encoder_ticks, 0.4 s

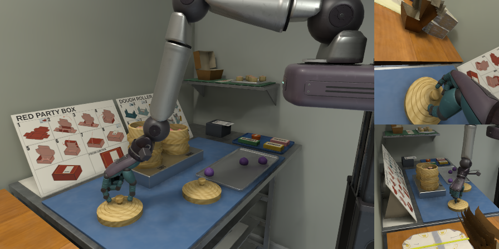R joints -7 82 9 84 -12 -21 -9, 578 170 61, 0 0 -100, 89 46 0, 28, tips 15 17 124, 15 77 125, 7 43 74, -10 40 66, -22 39 59. Torso joints 921. Base. Camera 145 738 471, 35 -90 -26, -93 -36 1
1968,2981,2146,3003,1913,1806,1943,28,15,17,124,15,77,125,7,43,74,-10,40,66,-22,39,59,921,0,0,2048

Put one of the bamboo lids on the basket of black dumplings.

1968,2981,2146,3003,1913,1806,1943,7,16,31,124,16,61,126,7,43,74,-10,41,66,-21,39,59,921,0,0,2048
